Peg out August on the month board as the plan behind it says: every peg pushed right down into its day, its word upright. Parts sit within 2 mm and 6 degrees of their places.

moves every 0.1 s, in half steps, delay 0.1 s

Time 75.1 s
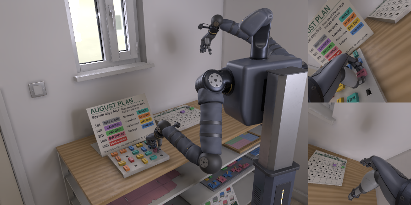C520 R583557638500600500470500595096t515488623i521606624m504606625r487607622l472604602e662543599 L492676535496600506553507415019t515471624i524437625m506437625r490460566l479461559e549641446

L500486500t502477492r500500497l500500497
L500476500t502478492r500500497
L499468503t502479493i499511497r500500497l500500498
L495460512t501481493i499510497m500509496r500500497l501499498
L492452526t501483494i499509497r500500497l501499498
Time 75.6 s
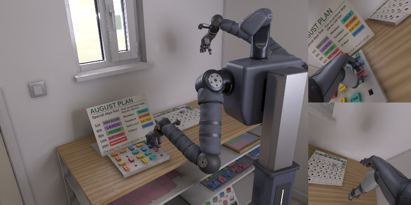C520 R583557638500600500470500595096t515488623i521606624m504606625r487607622l472604602e662543599 L492671536496600506553507415017t515469624i523438625m506438625r491460561l479460555e547640446

L488450548t501485495i499508498m500508497l500499498
L487450569t501486496i499507498m500507498r499499498l500500498
L490454585500498500500l500499498
L496460598t501487496i499506498r500499499l500499499
L508466603500498500500m499506497r500498499
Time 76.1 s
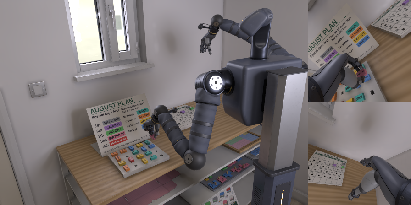C520 R583557638500600500470500595096t515488623i521606624m504606625r487607622l472604602e662543599 L489657553496600506553507416017t515470624i523438625m507438625r490459557l479459551e531645466

L520472603t500488497
L531476602500498500500t500489497
L538482599t500488497r500499499
L544488597t501486496i500506498
L550494597501498502500t501485496m500506498
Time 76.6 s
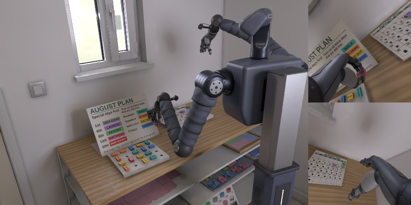C520 R583557638500600500470500595096t515488623i521606624m504606625r487607622l472604602e662543599 L496651581497600505555506417017t515470624i523438625m506438625r490457556l478458551e526647494

L554498596
L555502594
L553508594502498499500t501486496m499507497e510484570
L551512595e491476564
L547518594e489470562
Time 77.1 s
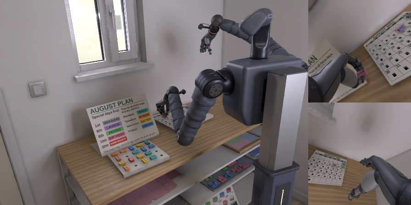C520 R583557638500600500470500595096t515488623i521606624m504606625r487607622l472604602e662543599 L510652607496600505556507418017t515470624i524438625m506438625r490457556l478458551e530643515

L541526594502498499500e489466564
L535532596e490462566
L527538596e487456569
L518542589e485452564
L507542573502498499500e489454556
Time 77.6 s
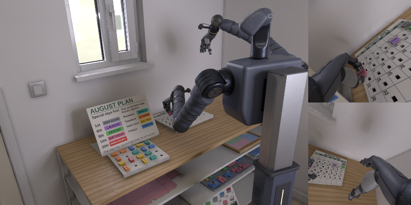C520 R583557638500600500470500595096t515488623i521606624m504606625r487607622l472604602e662543599 L520660633496600505557507418017t515470624i524438625m506438625r490457556l478458551e527632534

L499536551e500468540
L498526532
L499518515
L499512503
L499506498
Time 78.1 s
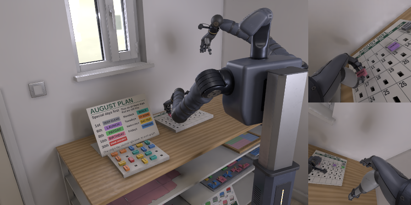C520 R583557638500600500470500595096t515488623i521606624m504606625r487607622l472604602e662543599 L520667643496600505558507419017t515470624i524438625m506438625r490457556l478458551e528627540

hold
hold
L501508497500498500500
L503516497
L502520499500498500500
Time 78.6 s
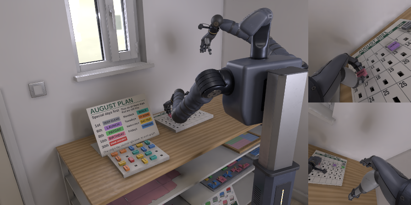C520 R583557638500600500470500595096t515488623i521606624m504606625r487607622l472604602e662543599 L520669643496600506558507419017t515470624i524438625m506438625r490457556l478458551e528627540

L500516500
L500514500
L501514497
hold
L500502500
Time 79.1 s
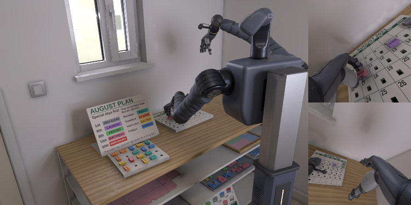C520 R583557638500600500470500595096t515488623i521606624m504606625r487607622l472604602e662543599 L521673643496600506559507420017t515470624i524438625m506438625r490457556l478458551e529628539

hold
hold
L500504500
L500510500
L500512500
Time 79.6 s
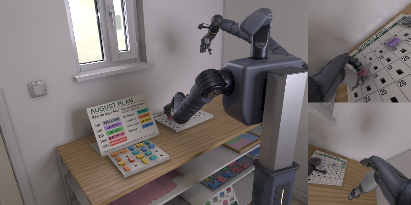C520 R583557638500600500470500595096t515488623i521606624m504606625r487607622l472604602e662543599 L521674643496600506559507420017t515470624i524438625m506438625r490457556l478458551e529628539

L500512500
L500508500
Lt501490497i499505498m500505498
Lt500497499i500502499m500502499
L500500500t500501500i500499500m500499500
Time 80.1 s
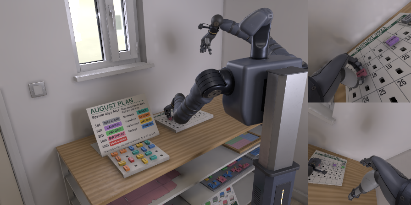C520 R583557638500600500470500595096t515488623i521606624m504606625r487607622l472604602e662543599 L521676643496600506559507420018t515470624i524437625m506437625r490457556l478458551e530628540

L500492500t500502500i500498500m500498500
L500484500t500503500i500497500m500497500
L500472500t500504500i500496500m500496500
L501466497t500503500m500496500r500501502l500501501
L502464487500496500500i500497500m500497500r500501504
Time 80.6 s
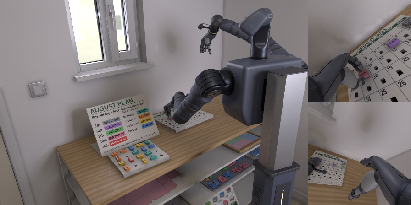C520 R583557638500600500470500595096t515488623i521606624m504606625r487607622l472604602e662543599 L521671643496600506559507420027t514475624i524433625m506432625r490458556l478459551e529628539

L501466470498492501500r500502507l500502505
L501470449498488501500l500501504
L501476430500482500500r500500504
L497486413500476500500r500500502l500500502e484534442
L491494400500472500500r500500502e484534436
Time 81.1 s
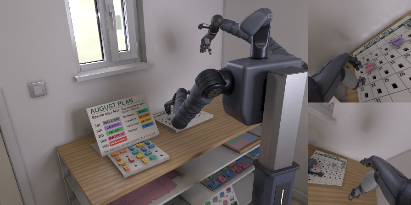C520 R583557638500600500470500595096t515488623i521606624m504606625r487607622l472604602e662543599 L521663628495600506570508429030t514475624i524431625m506431625r490459564l478460556e526634529

L486498397497470499500r500500502l501500502e487532433
L478500398497470499500e489526434
L470502400498468501500l500500502e489522434
L464502402498468501500e487518435
L461500403498468501500
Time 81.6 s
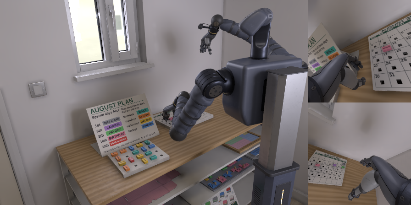C520 R583557638500600500470500595096t515488623i521606624m504606625r487607622l472604602e662543599 L514663601494600504587507451030t514475624i524431625m506431625r490459566l478460559e522641511

L455500405498468501500
L450502409498468501500
L446502410498468501500
L443500413500468500500
L441500414500470500500e483496440
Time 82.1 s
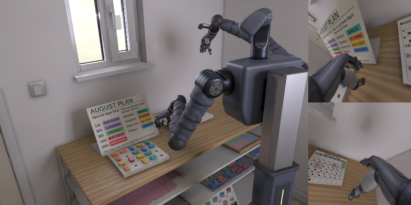C520 R583557638500600500470500595096t515488623i521606624m504606625r487607622l472604602e662543599 L501663576493600502597507479030t514475624i524431625m506431625r490459566l478460559e519643493

L439502415498470501500e482492443
L438500417498470501500e487492445
L438500419498468501500e492492448
L438500419498468501500
L436500418500470500500
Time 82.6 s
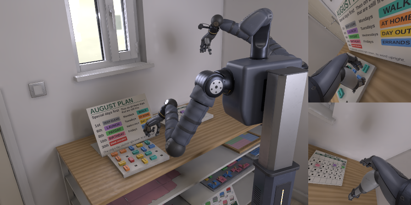C520 R583557638500600500470500595096t515488623i521606624m504606625r487607622l472604602e662543599 L486663555493600500600507504030t514475624i524431625m506431625r490459566l478460559e516642481

L438500417500470500500
L440500417498470501500
L440502417498470501500e499488458
L441506416498468501500e499488458
L444510417498468501500
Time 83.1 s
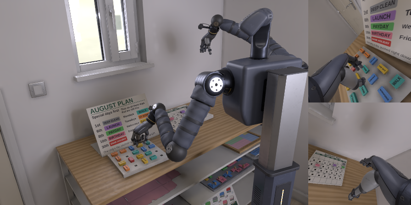C520 R583557638500600500470500595096t515488623i521606624m504606625r487607622l472604602e662543599 L469664533494600498594506532030t514475624i524431625m506431625r490459566l478460559e516639467

L452514423500472500500
L461518433501478502500
L474520452499484503500
L484518469498488501500
L493514485
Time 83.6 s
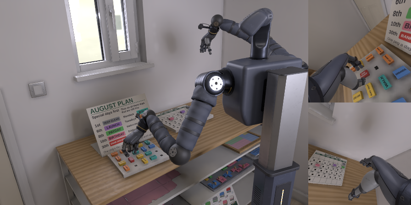C520 R583557638500600500470500595096t515488623i521606624m504606625r487607622l472604602e662543599 L458669515494600497585507552030t514475624i524431625m506431625r490459566l478460559e519638459

L499510496
L500506500
hold
hold
L503510501
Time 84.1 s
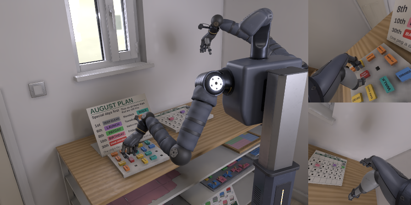C520 R583557638500600500470500595096t515488623i521606624m504606625r487607622l472604602e662543599 L457670514494600496585507553030t514475624i524431625m506431625r490459566l478460559e520638459

L503522501
L501524502
L500520500t501497500i500502500m500504500
L500514500t501496500i500503500m500505500e499498496
L500508500i500503501m500505500
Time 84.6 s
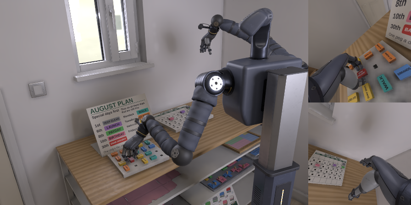C520 R583557638500600500470500595096t515488623i521606624m504606625r487607622l472604602e662543599 L458675514494600496585507553026t515474624i524432625m506433625r490459566l478460559e521639459

Lt500497501i500503501m500504500
L500500500t500497500i500504500
Lt500501500i500501500m500501500
Lt501487496i499507498m500507497r500500499l501500499
Lt503475491i498512496m500513494r500500497l501500497
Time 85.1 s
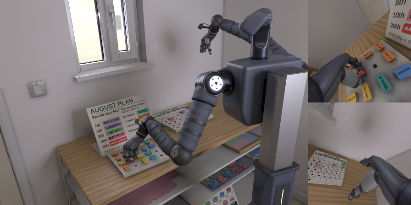C520 R583557638500600500470500595096t515488623i521606624m504606625r487607622l472604602e662543599 L458676514494600496585507553019t515470624i524436625m506437625r490459565l478460559e521639459

L502494499t503475491i498512496
L502486499t502477492i498512496m499512495r500500497l501500497
L500476500t502479493r500500497
L499468503500502500500t501481494i499510497m499511496l500500498
L500464513500506500500t501483494i499509497m500509496r499500497l500500498
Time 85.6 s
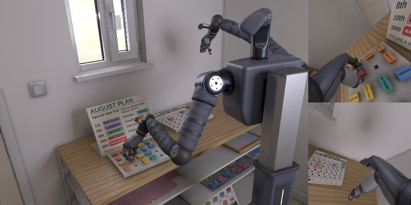C520 R583557638500600500470500595096t515488623i521606624m504606625r487607622l472604602e662543599 L458671514494600496585507552017t515469624i523437625m506438625r491459561l479460555e520638459

L504464526500510500500t501485495i499508498m500508497l500500498
L509468548500518500500t501486496i499507498m500507497r500499497l500499498
L513474565500524500500t501487496i499506498l500499498
L521484579500532500500r500499498e474494529
L530492587500536500500t500488497m500506498r499499499l500499499e478496530
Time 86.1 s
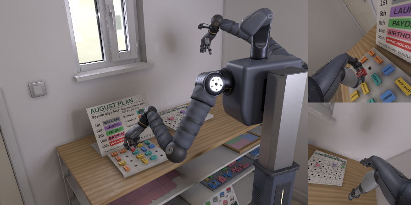C520 R583557638500600500470500595096t515488623i521606624m504606625r487607622l472604602e662543599 L461664529494600497593507535017t515470624i524437625m506438625r490459557l479459552e514637465

L538496586500538500500l500499499e485500532
L546498584502538499500t501486496m500507497r500499499e491502530
L554500582502538499500e493504530
L557500578502538499500
L560500575502538499500
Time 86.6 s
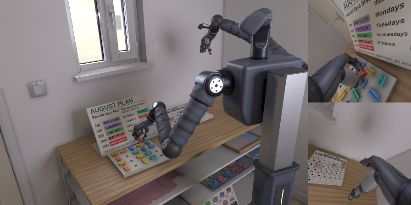C520 R583557638500600500470500595096t515488623i521606624m504606625r487607622l472604602e662543599 L472663549493600499600507504017t515470624i524438625m507438625r490458556l478458551e512637472

L563500572501538497500
L566500569499538498500
L568500568500536500500
L571498570502536499500e502504537
L573498571502538499500e502502539
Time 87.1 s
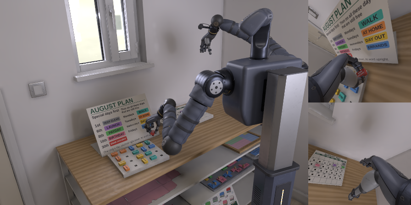C520 R583557638500600500470500595096t515488623i521606624m504606625r487607622l472604602e662543599 L492663571493600502594507466017t515470624i524438625m507438625r490458556l478458551e512640484

L573500571502538499500e505504542
L574502573502538499500
L574500575502536499500
L576500574500534500500
L576502574499534498500
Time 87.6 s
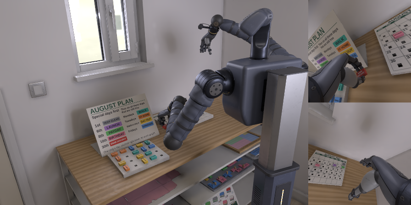C520 R583557638500600500470500595096t515488623i521606624m504606625r487607622l472604602e662543599 L512664591494600504577507436017t515470624i524438625m507438625r490458556l478458551e516641498

L572504573501532497500
L563508566502528499500
L556512556500522500500
L540512540500516500500e512496530
L525510526502510499500e506496517
